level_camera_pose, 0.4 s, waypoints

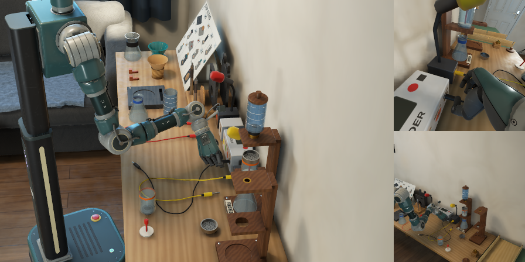R 147 1369 1655, 48 88 1, 8 -4 -100, 13, tips 18 27 106, 17 67 108, 6 43 74, -10 40 65, -22 40 58. Base. Camera 2175, 2 59 80, 100 -4 0
R537842664548588501508496400013t500500500i500500500m500500500r500500500l500500500 B500500500

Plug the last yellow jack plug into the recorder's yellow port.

R513846630546589497502496400013t500500499i500501500l501499502
